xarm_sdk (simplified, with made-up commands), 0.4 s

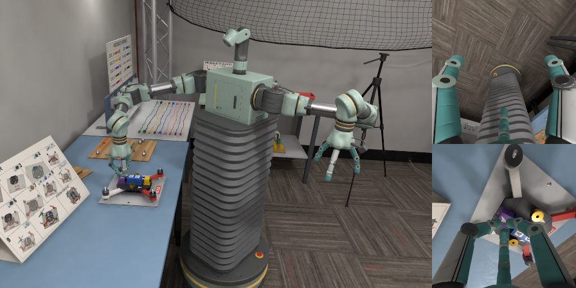R 547 -218 88, 0 0 -100, -66 75 0, 11, tips 0 -14 146, 11 6 147, -12 7 147. L 204 579 304, 0 0 -100, 99 15 0, 142, tips 0 82 147, 71 -41 147, -71 -41 147. Base. Camera 1245 873 810, -71 -57 -41, -65 76 6
right.set_servo_cartesian([547.5, -217.7, 87.8, 179.8, -0.1, -138.6])
right.set_gripper_position(66)
right.move_thumb(0.0, -14.0, 146.5)
right.move_index(10.9, 6.3, 147.1)
right.move_middle(-11.9, 7.2, 147.0)
left.set_servo_cartesian([204.4, 579.3, 303.8, 179.9, 0.0, 98.7])
left.set_gripper_position(850)
left.move_thumb(0.0, 82.0, 146.6)
left.move_index(71.1, -41.0, 146.5)
left.move_middle(-71.1, -41.0, 146.5)
base.move(0.0, 0.0, 0.0)

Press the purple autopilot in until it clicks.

right.set_gripper_position(0)
right.move_thumb(0.0, -5.9, 146.5)
right.move_index(4.3, 2.6, 146.7)
right.move_middle(-5.3, 3.0, 146.6)
left.set_servo_cartesian([204.4, 579.2, 303.8, 179.9, 0.0, 98.7])
